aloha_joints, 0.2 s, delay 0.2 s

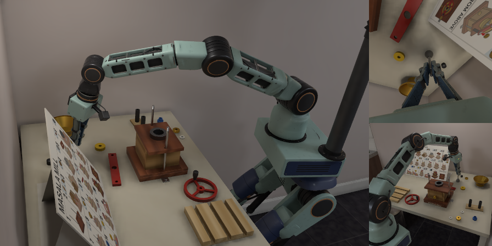R joints -15 61 -28 50 19 60 -155, 760 0 88, 23 -13 -97, 49 87 0, 9. Torso joints 303. Camera 648 1057 783, -19 -85 -50, -98 16 11
[-0.256, 1.066, -0.495, 0.871, 0.332, 1.048, -2.711, 0.07, 0.303]

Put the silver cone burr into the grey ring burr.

[-0.258, 1.046, -0.496, 0.872, 0.325, 1.064, -2.710, 0.00, 0.303]
